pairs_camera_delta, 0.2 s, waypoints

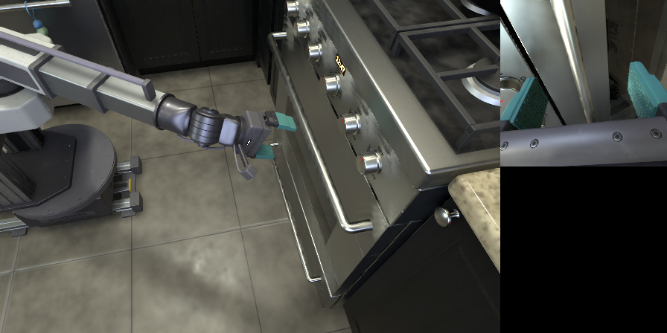R 67 -67 796, 88 10 47, -43 59 68, 94. Base. Camera 1304, 0 -57 -82

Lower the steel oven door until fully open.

position x=+17 y=+6 z=+6 rotation rx=-0.4 ry=-1.9 rz=+1.9 | base forward=+0 left=+0 turn_left=+0.0
